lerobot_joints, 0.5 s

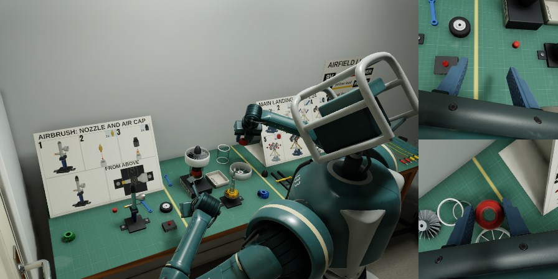R joints 64 48 -57 89 -137 94 73, 583 -368 128, 37 -34 -86, -68 -73 0, 42. L joints 36 41 -54 128 -151 71 38, 449 82 86, 61 -37 -70, -52 -86 0, 60. Torso joints 384. Base. Camera -145 720 885, 56 -65 -51, -73 -68 7
{"right_j1.pos": 63.7, "right_j2.pos": 47.9, "right_j3.pos": -57.1, "right_j4.pos": 89.3, "right_j5.pos": -137.4, "right_j6.pos": 94.1, "right_j7.pos": 73.5, "right_grip.pos": 39, "left_j1.pos": 36.1, "left_j2.pos": 41.4, "left_j3.pos": -53.9, "left_j4.pos": 128.4, "left_j5.pos": -150.6, "left_j6.pos": 71.5, "left_j7.pos": 37.7, "left_grip.pos": 54, "t1.pos": 384.1, "forward.pos": 0.0, "left.pos": 0.0, "turn_left.pos": 0.0}

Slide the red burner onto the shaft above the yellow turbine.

{"right_j1.pos": 64.3, "right_j2.pos": 54.7, "right_j3.pos": -53.5, "right_j4.pos": 114.3, "right_j5.pos": -126.0, "right_j6.pos": 97.1, "right_j7.pos": 63.8, "right_grip.pos": 33, "left_j1.pos": 29.8, "left_j2.pos": 59.6, "left_j3.pos": -44.9, "left_j4.pos": 127.8, "left_j5.pos": -146.7, "left_j6.pos": 62.4, "left_j7.pos": 43.4, "left_grip.pos": 54, "t1.pos": 382.8, "forward.pos": 0.0, "left.pos": 0.2, "turn_left.pos": 0.0}
